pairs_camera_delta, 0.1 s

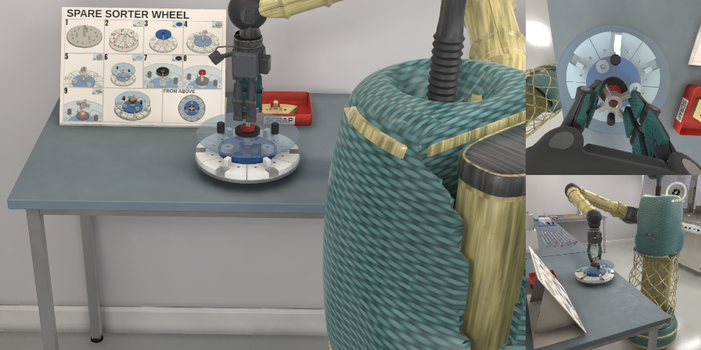R -34 -150 1985, -1 88 48, 22 -46 86, 46. Base. Camera 958, 2 -88 -47

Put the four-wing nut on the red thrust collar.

position x=+0 y=+1 z=+0 grip=-10 | base forward=+0 left=+0 turn_left=+0.0
